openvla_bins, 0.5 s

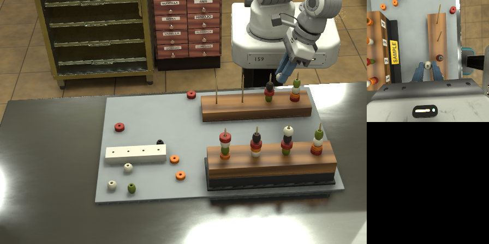R 263 -125 1454, -34 73 59, -6 -65 76, 21. Camera 1930, -4 -76 -65

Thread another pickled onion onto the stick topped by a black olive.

132 122 129 129 131 130 43
